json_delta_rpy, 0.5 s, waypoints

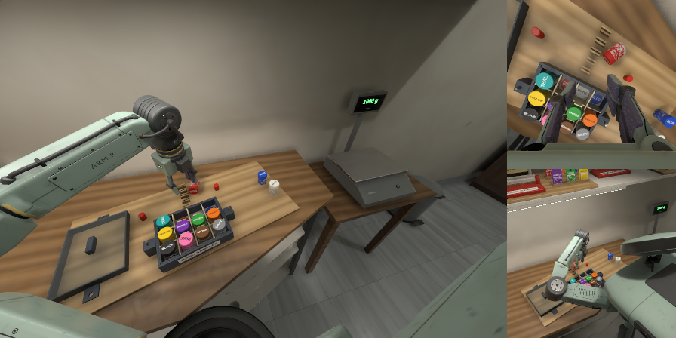R 683 -7 970, 20 1 -98, 50 -86 9, 51. Base. Camera 233 -38 1355, 69 -34 -64, -44 -90 0

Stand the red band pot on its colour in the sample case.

{"arm": {"position": {"x": 56.9, "y": -16.3, "z": -15.0}, "rotation": {"roll": 8.3, "pitch": -17.0, "yaw": -27.2}}}
